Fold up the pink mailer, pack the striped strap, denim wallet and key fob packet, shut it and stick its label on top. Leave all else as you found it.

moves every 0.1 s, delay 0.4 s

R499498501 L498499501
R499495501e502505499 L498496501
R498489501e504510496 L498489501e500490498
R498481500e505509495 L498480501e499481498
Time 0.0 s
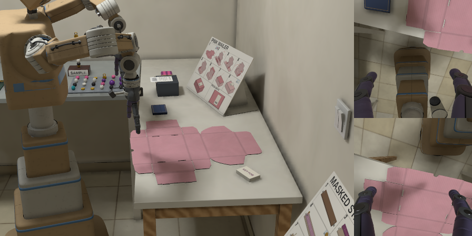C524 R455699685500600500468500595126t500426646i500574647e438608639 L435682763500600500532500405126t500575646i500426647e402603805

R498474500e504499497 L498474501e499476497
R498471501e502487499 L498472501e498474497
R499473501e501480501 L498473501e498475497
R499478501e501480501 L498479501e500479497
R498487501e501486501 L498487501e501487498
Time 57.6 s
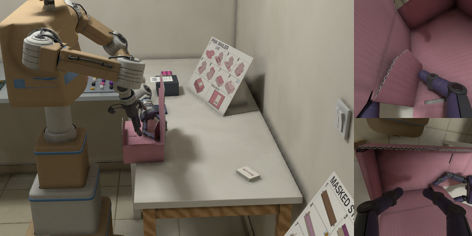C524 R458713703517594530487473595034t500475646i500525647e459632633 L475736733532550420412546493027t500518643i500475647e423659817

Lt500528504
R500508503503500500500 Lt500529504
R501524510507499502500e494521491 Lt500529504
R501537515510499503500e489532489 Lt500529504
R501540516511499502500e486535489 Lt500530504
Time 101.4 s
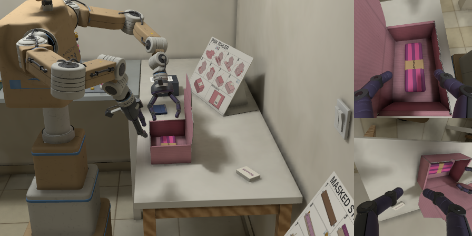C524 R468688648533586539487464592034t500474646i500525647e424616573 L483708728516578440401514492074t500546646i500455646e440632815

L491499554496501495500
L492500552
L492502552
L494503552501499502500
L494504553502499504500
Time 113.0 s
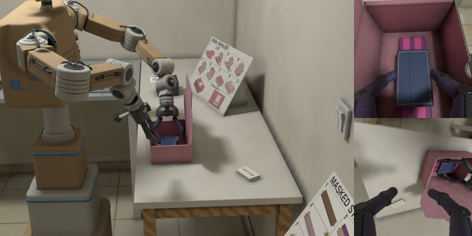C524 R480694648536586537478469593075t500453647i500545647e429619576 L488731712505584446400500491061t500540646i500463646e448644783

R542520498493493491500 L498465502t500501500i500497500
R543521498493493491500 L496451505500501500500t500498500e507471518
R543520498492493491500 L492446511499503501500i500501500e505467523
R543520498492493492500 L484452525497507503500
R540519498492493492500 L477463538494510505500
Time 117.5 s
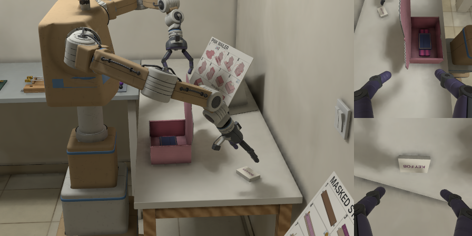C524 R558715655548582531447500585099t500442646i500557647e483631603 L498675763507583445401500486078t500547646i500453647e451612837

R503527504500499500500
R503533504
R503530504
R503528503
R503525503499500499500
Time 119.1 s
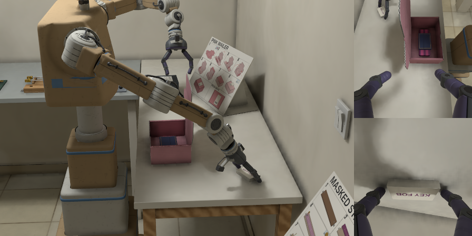C524 R562737657548582531446500584099t500442646i500558646e484647620 L497675763507583445401500486078t500547646i500453647e451612837

Ri500494501
Ri500494501
Rt500497500i500494501
hold
Ri500495500
Ri500495500
Ri500495500
Ri500495500
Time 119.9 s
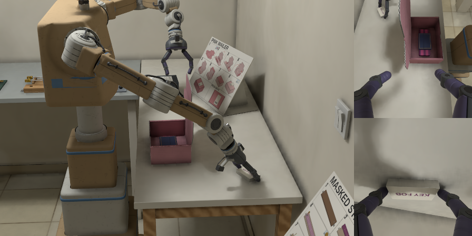C524 R562737657548582531446500584090t500444646i500552647e484647620 L497675763507583445401500486078t500547646i500453647e451612837

Ri500494500
hold
Ri500494501
Ri500494501
hold
Ri500495500
Ri500495500
hold
Ri500495500
Ri500495500
Ri500495500
Ri500495500
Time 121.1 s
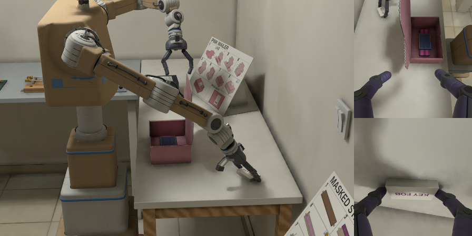C524 R562737658548582531446499584085t500444646i500545646e484647621 L497675763507583445401500486078t500547646i500453647e451612837

Ri500495500
Rt500503500i500499500
Rt500515500i500484499
Rt500526498i500469494
Rt500532495i500458488
Rt500529496
Rt500529496i500457487 L498499501
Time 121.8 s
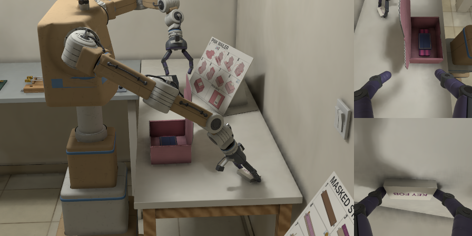C524 R562737657548582531446500584078t500448646i500542646e484647621 L497675763507583445401500486078t500547646i500453647e451612837

L492503513499500500500
Ri500458488 L488507523
L490505519499500500500
R498498499 L495501507
R498490498
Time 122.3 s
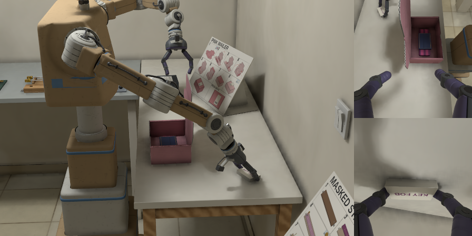C524 R562737657548582531446499584072t500452646i500541646e484647620 L497676765507583445401500486078t500547646i500453647e449613838

R497480498 L499499498
R497467498i500457487
R495458498
R495451497
R496452497e501469482
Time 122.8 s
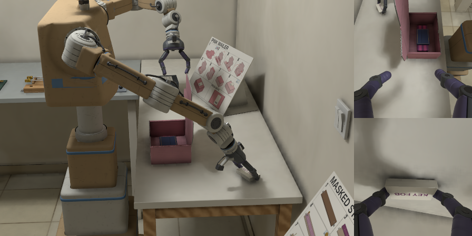C524 R561734657548582531446500584072t500452646i500541646e484644617 L494677770507583444401500487078t500547646i500453647e445614841

R497466498
hold
hold
R499498500
hold
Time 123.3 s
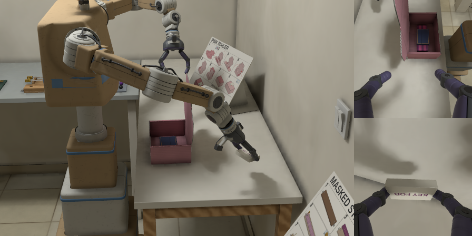C524 R560714656549582531446501584072t500452646i500541646e484631606 L494677770507583444401500487078t500547646i500453647e445614841

hold
hold
R499498500
hold
hold
R498498500 B496500499
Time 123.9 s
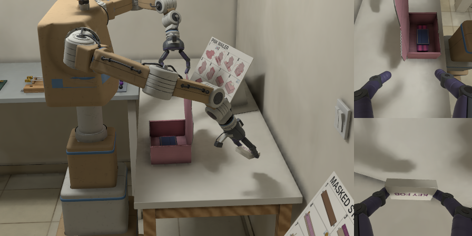C524 R560713656548582531446500584072t500452646i500541646e484630606 L494677770507583444401500487078t500547646i500453647e445614841

B485499496
B469499492
B455499489
B446499487
B445498487
B450498488
B462499490
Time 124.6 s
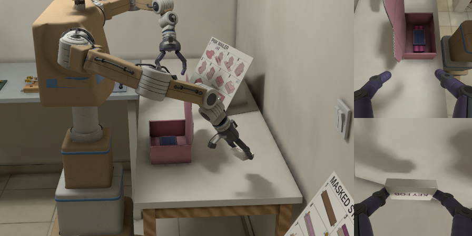C524 R548713652549582530448500585072t500452646i500541646e471630602 L485678767506583444401499488078t500547646i500453647e436614840

B479500494
hold
hold
hold
hold
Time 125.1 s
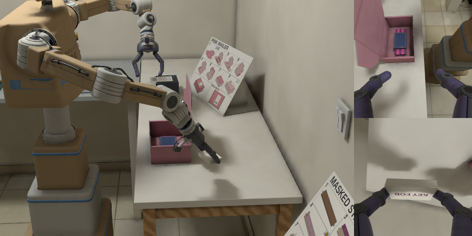C524 R524713645550582528451500587072t500452646i500541646e447630600 L465677762504583444400500492078t500547646i500453647e421614836

R492497500501500499500
R476500506506499497500
R457502512511499495500
R449499516513499493500 L500499499
R450496520513499493500 L499499499
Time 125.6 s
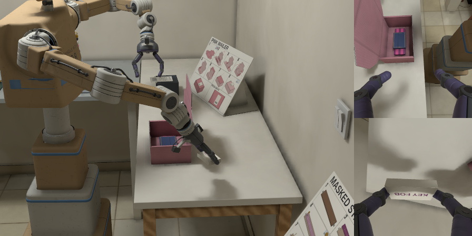C524 R524713645550582528451500587072t500452646i500541646e446630599 L465677762504583444400500492078t500547646i500453647e420614836

R455494526512499494500
R458492532510499495500e485511490
R466490536508499497500e496509500
R473489540505499498500e505509509
R480491544501499499500e514509518
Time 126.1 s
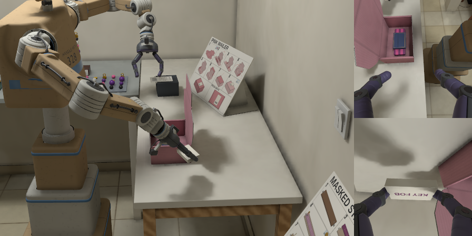C524 R501712655557570544449488585072t500452646i500541646e432636583 L465677762504583444400500492078t500547646i500453647e420614836

R484491548498500500500e523508528
R488494551495500502500e531505540
R491497553493500504500e535502552
R493500552491500505500e535500563
R495504549489501505500
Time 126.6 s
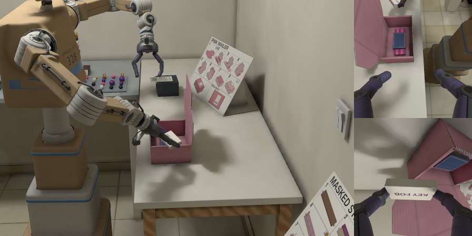C524 R489708676559565548448485584072t500452646i500541646e435641589 L465678762504583444400500492078t500547646i500453647e420614836

R494509551487501506500
R494510550486501507500
R494507532490501505500
R496502512
hold
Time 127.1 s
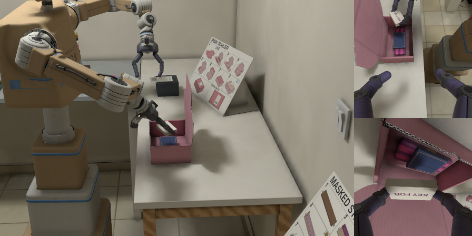C524 R485710702553577536449495586072t500452646i500541646e450642621 L466678762504583444400500492078t500547646i500453647e420614836

hold
hold
hold
hold
R498499499
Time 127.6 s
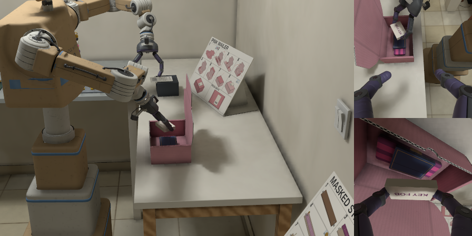C524 R484712710550582529450500587072t500452646i500541646e451643635 L465678762504583444400500492078t500547646i500453647e420614836

hold
hold
hold
R503513498
R507526498
R507529498e496508503
